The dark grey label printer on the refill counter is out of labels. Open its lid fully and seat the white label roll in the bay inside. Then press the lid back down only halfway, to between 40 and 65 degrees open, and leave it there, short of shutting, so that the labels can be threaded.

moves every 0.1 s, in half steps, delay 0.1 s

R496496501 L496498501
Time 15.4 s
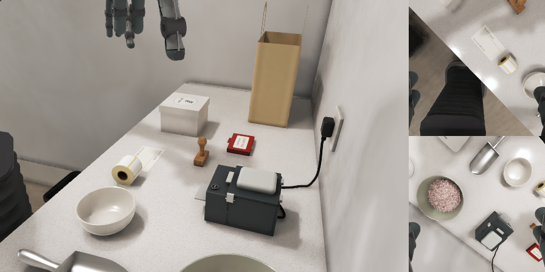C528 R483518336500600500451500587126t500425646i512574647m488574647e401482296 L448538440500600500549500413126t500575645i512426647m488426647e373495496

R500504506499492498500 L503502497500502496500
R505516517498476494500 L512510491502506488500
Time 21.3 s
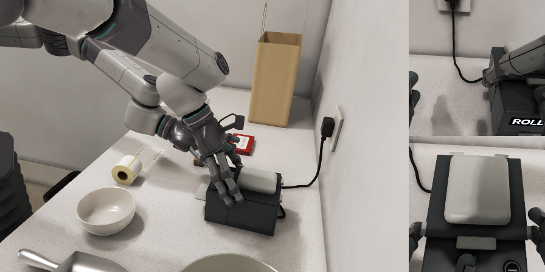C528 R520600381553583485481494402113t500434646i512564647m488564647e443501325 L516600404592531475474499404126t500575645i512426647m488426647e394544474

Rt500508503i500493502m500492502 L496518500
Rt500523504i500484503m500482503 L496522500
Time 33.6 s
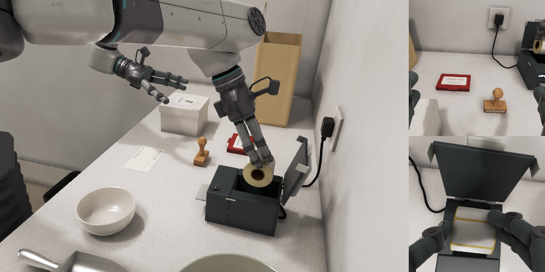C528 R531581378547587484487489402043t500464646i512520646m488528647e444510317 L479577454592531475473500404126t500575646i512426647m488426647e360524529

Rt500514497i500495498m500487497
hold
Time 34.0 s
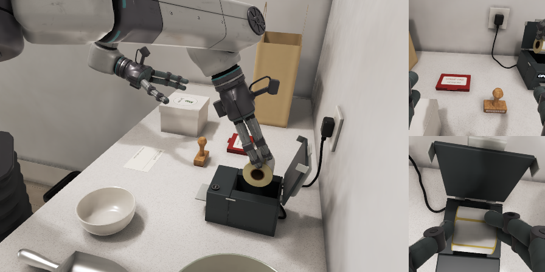C528 R531581378547587484487489402039t500466645i512516644m488529647e444509317 L479577454592531475473500404126t500575646i512426647m488426647e360524529

R497520499500496500500t500506499i500503501m500488497
R496526500502496499500t500505500i500503501m500489498
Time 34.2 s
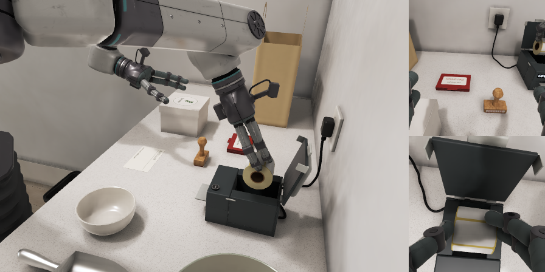C528 R531583378547587484488488401040t500466646i512517645m488529647e444510316 L479577454592531475473500404126t500575646i512426647m488426647e360524529

R496530500t500504500i500503501m500490498
R496532501t500505499
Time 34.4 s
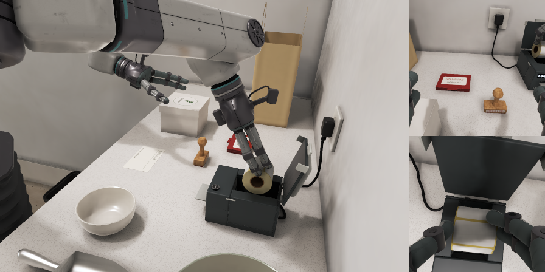C528 R531586378548587485489489401041t500465646i512519645m488529647e444511316 L479577454592531475473500404126t500575646i512426647m488426647e360524529

R496528501t500506499i500501500
R496526501t500507499
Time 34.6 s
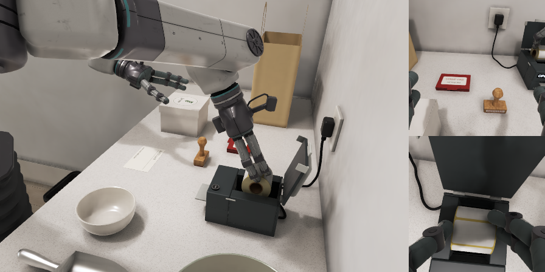C528 R531590378548587485489489401042t500465646i512520646m488529647e445512316 L479577454592531475473500404126t500575646i512426647m488426647e360524529

R496520501t500508498i500499499m500490497
R497518499m500489497
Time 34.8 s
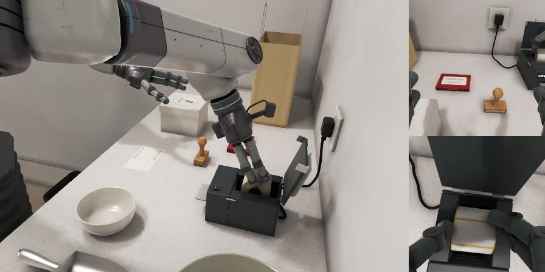C528 R531593378548587485489489401042t500465646i512520646m488529647e445512317 L479577454592531475473500404126t500575646i512426647m488426647e360524529

R497512499t500509498
Rt500509499i500498500m500487497
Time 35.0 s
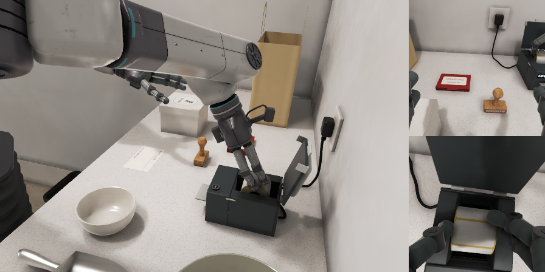C528 R531595378548587485489489401041t500465646i512519645m488529647e446513317 L479577454592531475473500404126t500575646i512426647m488426647e360524530

R496496501t500511498i500497499m500486496
hold
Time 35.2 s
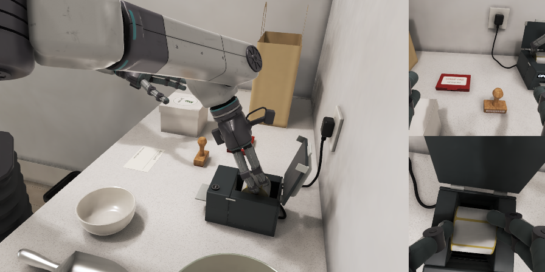C528 R531595378548587485489489401041t500466646i512518645m488529647e446513318 L479577454592531475473500404126t500575646i512426647m488426647e360524530

Rt500510498
Ri500500501m500487497
Rt500507499i500501501m500490498
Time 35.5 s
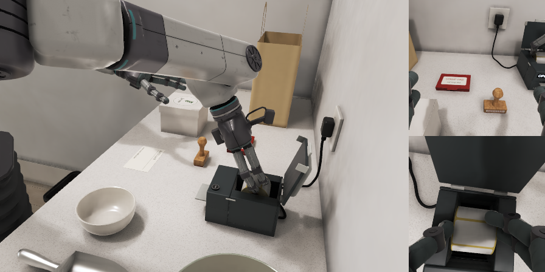C528 R531595378548587485489489401040t500466646i512517644m488529647e446513318 L479577454592531475473500404126t500575646i512426647m488426647e360524530

Rt500502500i500501500m500497500
Rt500499500m500501500
Rt500499500m500501500
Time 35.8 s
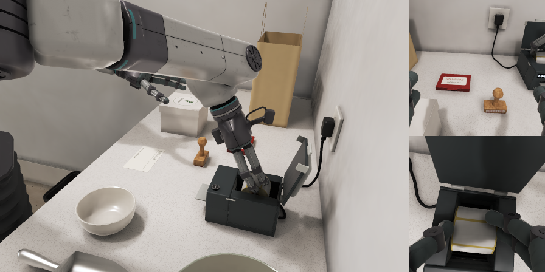C528 R531595378548587485489489401041t500465646i512517645m488529647e446513318 L479577454592531475473500404126t500575646i512426647m488426647e360524530

Rt500498500i500502500m500501500
Rt500498499i500504500m500502499
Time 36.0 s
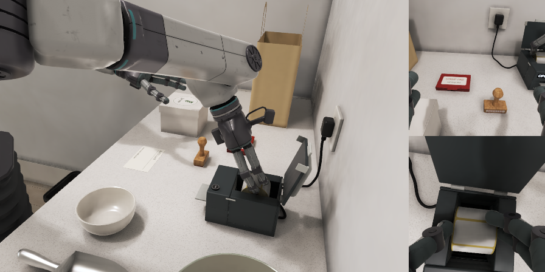C528 R531595378548587485489489401043t500464646i512517644m488531648e446513318 L479577454592531475473500404126t500575646i512426647m488426647e360524530

Rt500492500i500517502m500508500
Rt500491500i500521502m500510499
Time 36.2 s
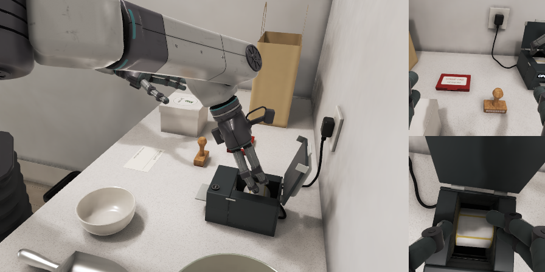C528 R531595378548587485489489401044t500463646i512519645m488531647e446513317 L479577454592531475473500404126t500575646i512426647m488426647e360524530

Rt500494500
Rt500499500i500510500
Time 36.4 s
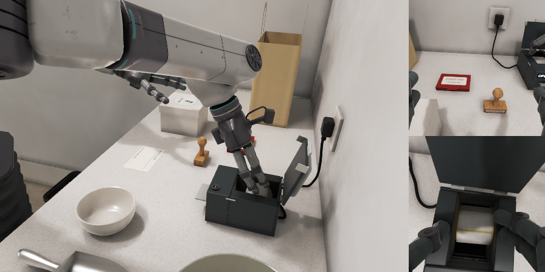C528 R531595378548587485489489401058t500458646i512530646m488536647e446513317 L479577454592531475473500404126t500575646i512426647m488426647e360524529

Rt500502500i500505500
hold
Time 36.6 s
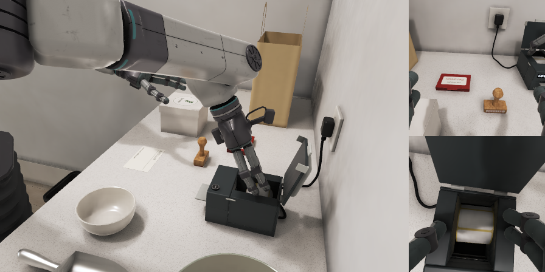C528 R531595378548587485489489401066t500456646i512538646m488540647e446513318 L479577454592531475473500404126t500575646i512426647m488426647e360524529

Rt500501500
R498494501
R498492501
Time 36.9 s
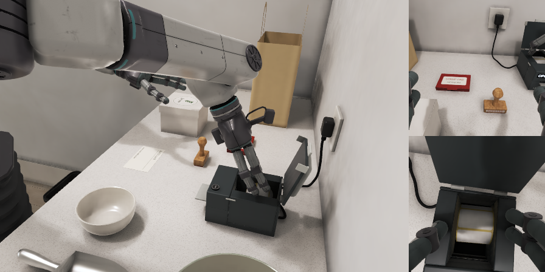C528 R531595378548587485489489401066t500458646i512540647m488541647e446513317 L479577454592531475473500404126t500575646i512426647m488426647e360524529

R496492501
hold
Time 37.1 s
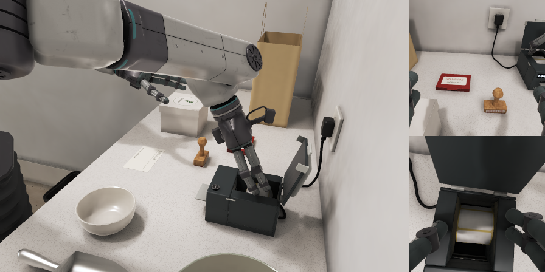C528 R531595378548587485489489401066t500458646i512541647m488541647e446513318 L479577454592531475473500404126t500575646i512426647m488426647e360524529

hold
hold
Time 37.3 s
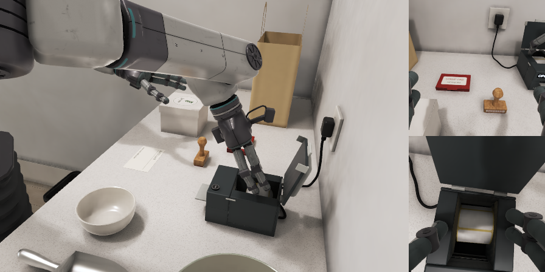C528 R531595378548587485489489401066t500458646i512541647m488541647e446513318 L479577454592531475473500404126t500575646i512426647m488426647e360524529

R497468499
R497440499500498500500e491494488
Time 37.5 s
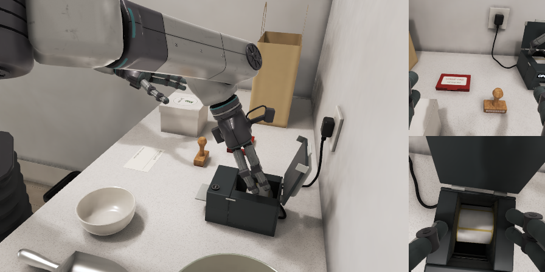C528 R531595378548587485489489401066t500458646i512541647m488541647e446513318 L479577454592531475473500404126t500575646i512426647m488426647e360524529

R495418493502488495500
R491420482507474491500
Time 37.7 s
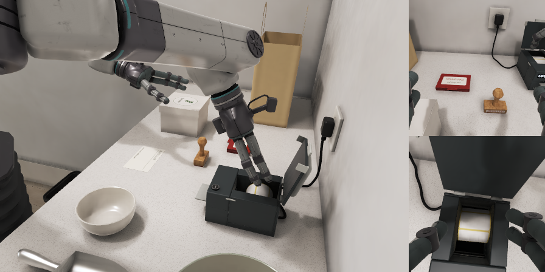C528 R531587378548587486490490401066t500458646i512541647m488541647e445512316 L479577454592531474473500404126t500575646i512426647m488426647e360524529

R490438470512458482500
R488464460515448479500
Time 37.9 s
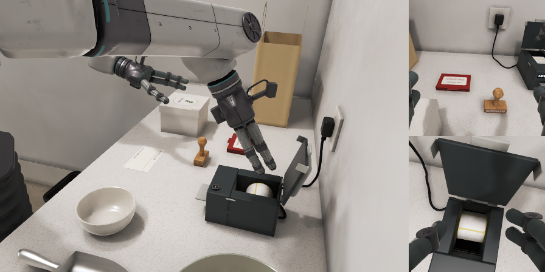C528 R530579376553585495501493400066t500458646i512541647m488541647e441512310 L479577454592531474473500404126t500575646i512426647m488426647e360524530

R487480458516442476500
R488482460516440474500
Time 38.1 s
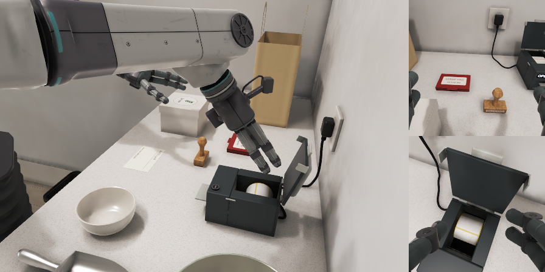C528 R529577372559580510520498402066t500458646i512541647m488541647e435518298 L479577454592531474473500404126t500575646i512426647m488426647e360524530

R488482460516438474500
R491482461516438476500
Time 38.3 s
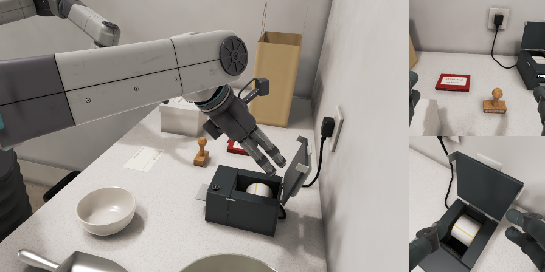C528 R529575368562574528541500409066t500458646i512541647m488541647e428529287 L479577454592531475473500404126t500575646i512426647m488426647e360524529

R501484459517442478500
R513488458515446477500
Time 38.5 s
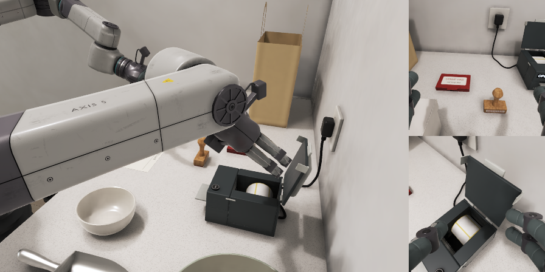C528 R528573364559567545559502419066t500458646i512541647m488541647e421542281 L479577454592531475473500404126t500575646i512426647m488426647e360524530

R541498462510462483500
R568506471506480489500
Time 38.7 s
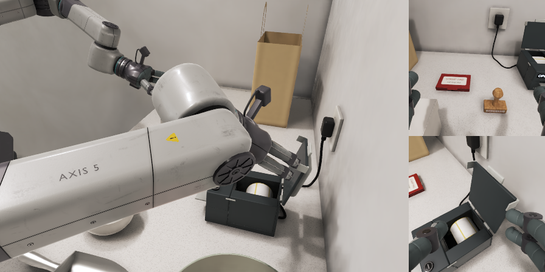C528 R530573360555560559573501431066t500458646i512541647m488541647e417548279 L479577454592531475473500404126t500575646i512426647m488426647e360524530

R569506500
R550504529 L497498503
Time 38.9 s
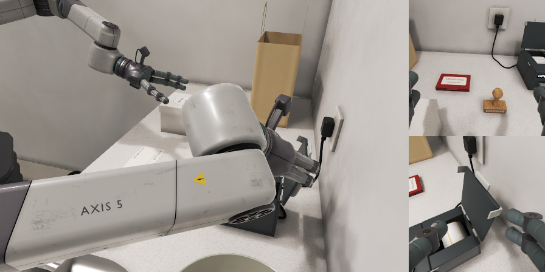C528 R538574358553558562576501435066t500458646i512541647m488541647e420544281 L479577454592531475473500404126t500575646i512426647m488426647e360524530

R527498552
R511494556e536468531
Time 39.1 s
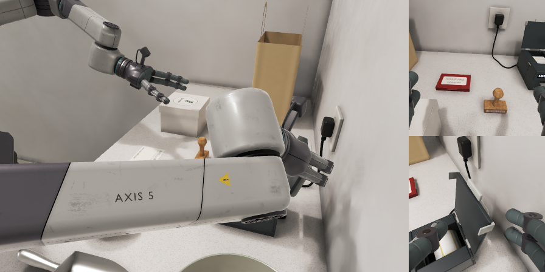C528 R543575362553558562576500435066t500458646i512541647m488541647e425537284 L479577454592531475473500404126t500575646i512426647m488426647e360524530

R492490544
R477488529 L497496499
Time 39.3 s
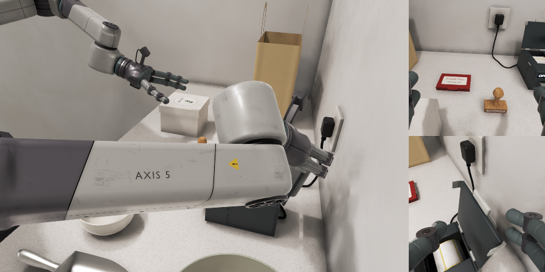C528 R544574367553558562576500435066t500458646i512541647m488541647e428533287 L479577455592531474473500404126t500575646i512426647m488426647e360524530

R467484515
R461486511
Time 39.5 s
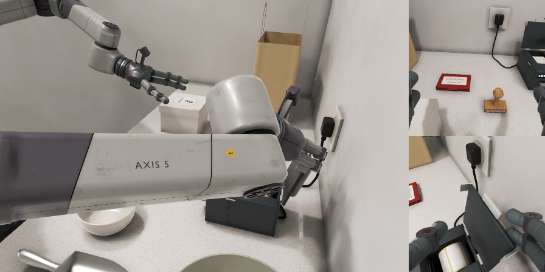C528 R542574370553557562576500435066t500458646i512541647m488541646e428533287 L479577454592531474473500404126t500575646i512426647m488426647e360524530

R456488513
R452488515
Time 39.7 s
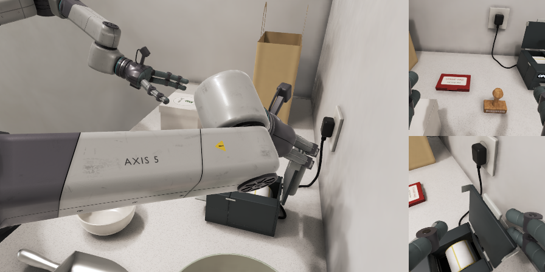C528 R538573370553557562576500435066t500458646i512541647m488542647e426534286 L479577454592531475473500404126t500575646i512426647m488426647e360524530

R452492515
R453498512
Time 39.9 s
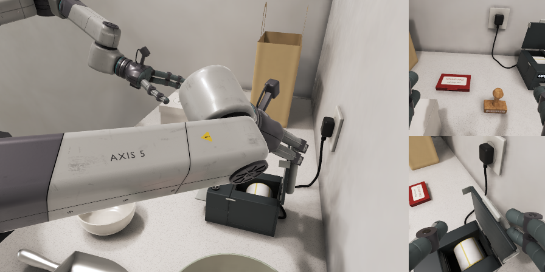C528 R534572372554557562576500435066t500458646i512541647m488542646e424537284 L479577454592531475473500404126t500575646i512426647m488426647e360524530

R455502511
R457504511m500498500
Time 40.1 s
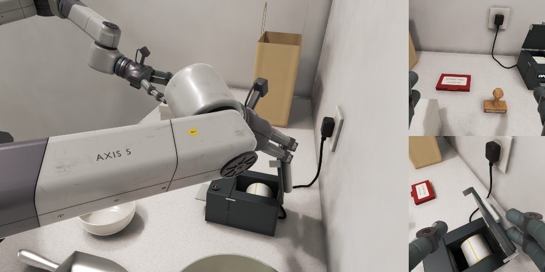C528 R530572373554557562576500435067t500458646i512541647m488542646e422540282 L479577454592531475473500404126t500575646i512426647m488426647e360524530

R465504510
R471504507
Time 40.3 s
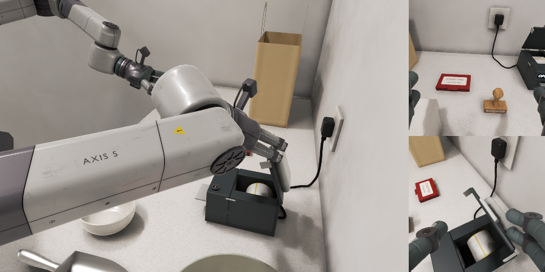C528 R526573374554557562576500435066t500458646i512541647m488542646e420544281 L479577454592531475473500404126t500575646i512426647m488426647e360524530

R473506509
R477506507
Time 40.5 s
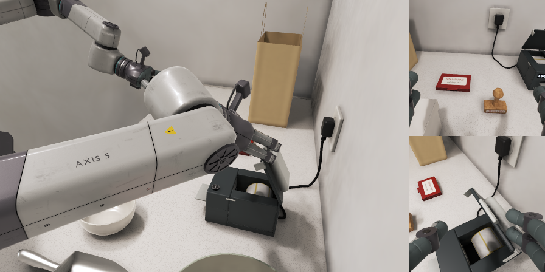C528 R523574375553557562576500435066t500458646i512541647m488541647e419546280 L479577454592531475473500404126t500575646i512426647m488426647e360524530

R483502505m500498500
hold
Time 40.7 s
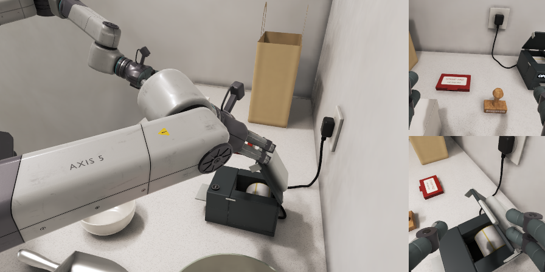C528 R521575375553557562576500435066t500458646i512541647m488541647e418548279 L479577454592531475473500404126t500575646i512426647m488426647e360524530

hold
hold
R502478495t500495500i500505500m500504500
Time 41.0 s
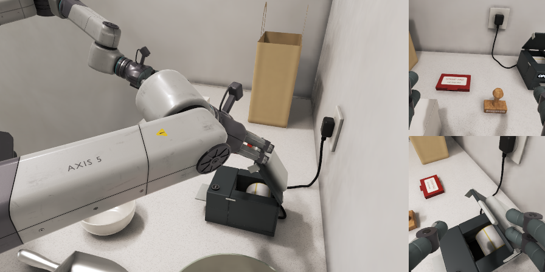C528 R521575375553557562576500435066t500458646i512541647m488541647e417549279 L479577454592531475473500404126t500575646i512426647m488426647e360524530

R503458492t500490500i500511500m500512500
R482438498t500485500i500516500m500517500
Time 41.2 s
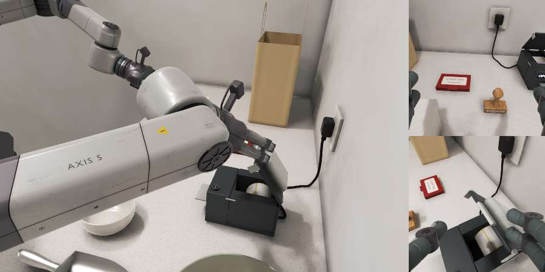C528 R522573375553557562576500435070t500456646i512543647m488542647e418549279 L479577454592531475473500404126t500575646i512426647m488426647e360524530

R452434510t500483500i500518500m500519500
R436428517t500480500i500518500m500518500
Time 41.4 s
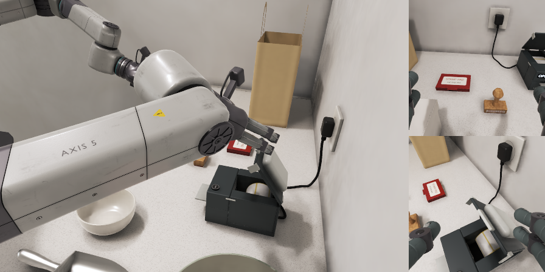C528 R520567375553557562576500435090t500446646i512553647m488553647e417549279 L479577454592531475473500404126t500575646i512426647m488426647e360524530

R436432519t500484500i500516500m500514500
R446444515i500512500m500512500
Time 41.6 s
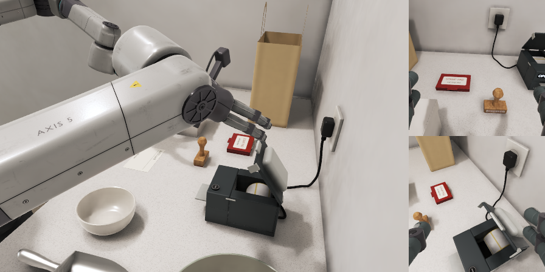C528 R513560377554557562576500435113t500434646i512564647m488565647e416552279 L479577454592531474473500404126t500575646i512426647m488426647e360524530

R460460512t500494500i500507500
R477478507m500504500
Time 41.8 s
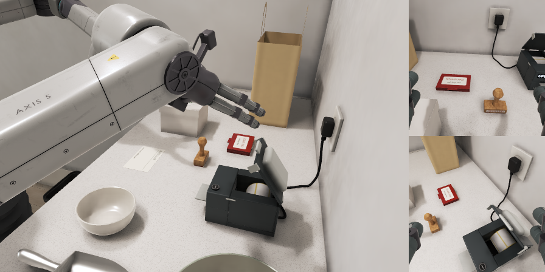C528 R508555378554557562576500435126t500428646i512572647m488572647e415553278 L479577454592531475473500404126t500575646i512426647m488426647e360524530

hold
hold
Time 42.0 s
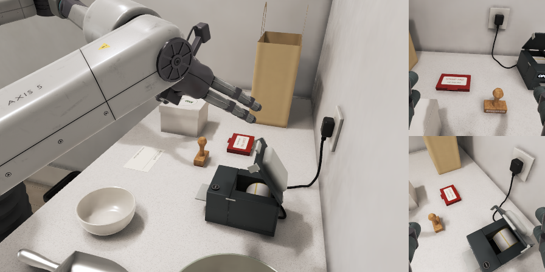C528 R507553378553557562576500435126t500425646i512574647m488574647e415553278 L479577454592531475473500404126t500575646i512426647m488426647e360524530

hold
hold
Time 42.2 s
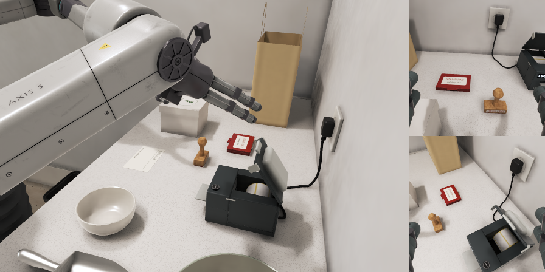C528 R507554378553557562576500435126t500425646i512574647m488574647e415553278 L479577454592531475473500404126t500575646i512426647m488426647e361524529

hold
hold
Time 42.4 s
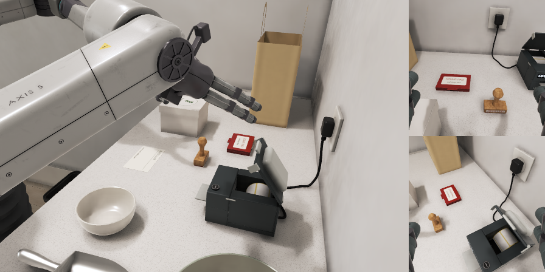C528 R507553378553557562576500435126t500425646i512574647m488574647e415553278 L479577454592531475473500404126t500575646i512426647m488426647e360524530

hold
hold
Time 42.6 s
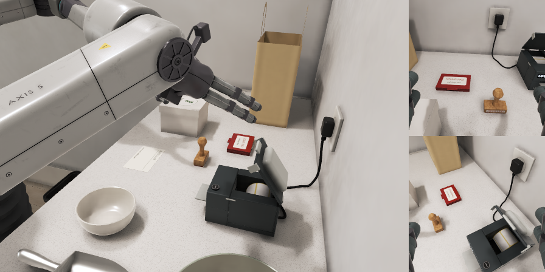C528 R507553378553557562576500435126t500425646i512574647m488574647e415553278 L479577454592531475473500404126t500575646i512426647m488426647e360524530

hold
hold
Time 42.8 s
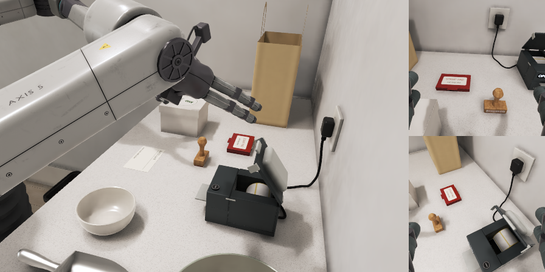C528 R507554378553557562576500435126t500425646i512574647m488574647e415553278 L479577454592531475473500404126t500575646i512426647m488426647e360524530

done
